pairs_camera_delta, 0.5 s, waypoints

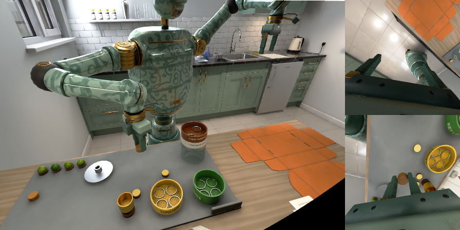R -120 114 582, 2 86 51, 68 36 -64, 28. L 499 -345 824, 2 86 51, -76 34 -54, 110. Base. Camera 1366, -2 -86 -51

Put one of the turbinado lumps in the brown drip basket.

R: position x=+169 y=-73 z=+18 rotation rx=+0.0 ry=-12.2 rz=-7.5 grip=-1 | L: position x=+0 y=+0 z=+0 rotation rx=+0.0 ry=+0.0 rz=+0.1 | base forward=+0 left=+0 turn_left=+0.0
